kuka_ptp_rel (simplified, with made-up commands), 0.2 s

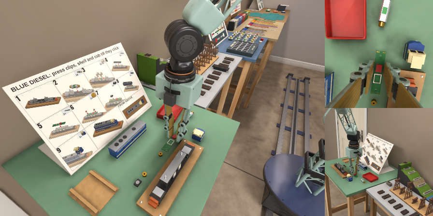R joints 49 59 84 0 37 -49, 614 -684 24, 0 0 -100, 0 100 0, 26. Torso joints 248. Camera 1024 -483 505, -66 -42 -62, -54 84 1

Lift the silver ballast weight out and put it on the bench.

PTP_REL {A1 -0.20, A2 -1.09, A3 0.23, A4 -0.01, A5 0.83, A6 0.20}
